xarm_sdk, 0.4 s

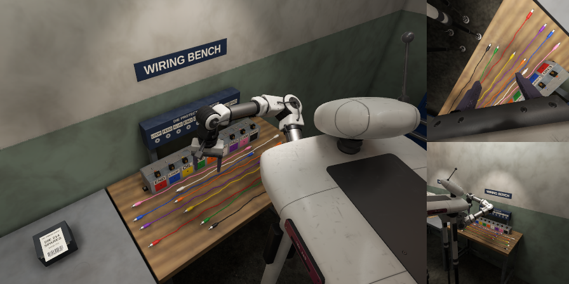R 467 287 1149, -2 4 -100, 35 94 3, 75. Base. Camera -212 439 1872, 73 -19 -65, -26 -97 -1
arm.set_servo_cartesian([467.2, 286.5, 1148.7, 178.4, -2.0, 159.7])
arm.set_gripper_position(576)
base.move(0.0, 0.0, 0.0)

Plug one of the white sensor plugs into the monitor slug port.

arm.set_servo_cartesian([478.2, 301.2, 1020.3, 176.4, -4.2, 137.8])
arm.set_gripper_position(385)
base.move(-0.1, 0.1, 0.0)
